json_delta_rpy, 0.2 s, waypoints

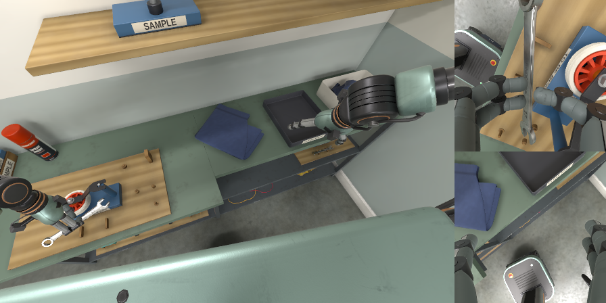R 418 -339 1128, 40 -12 -91, -43 -90 -7, 126, tips 0 -75 146, 12 74 147, -12 74 147. L 337 457 940, -6 -3 -100, 84 54 -7, 6, tips 0 12 128, 12 -11 130, -12 -12 130. Base. Camera 121 -11 1574, 52 -9 -85, -17 -99 0

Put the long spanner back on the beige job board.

{"right": {"position": {"x": 0.2, "y": 0.1, "z": -0.1}, "rotation": {"roll": 0.0, "pitch": -0.1, "yaw": 0.0}}, "left": {"position": {"x": -9.9, "y": 1.7, "z": -20.0}, "rotation": {"roll": 0.5, "pitch": 0.0, "yaw": -17.5}, "grip": 0.00, "thumb": {"thumb_x": 0.0, "thumb_y": -3.0, "thumb_z": -1.8}, "index": {"index_x": 0.0, "index_y": 3.3, "index_z": -1.9}, "middle": {"middle_x": 0.0, "middle_y": 4.0, "middle_z": -2.0}}, "base": {"forward": 0.0, "left": 0.3, "turn_left": 0.0}}
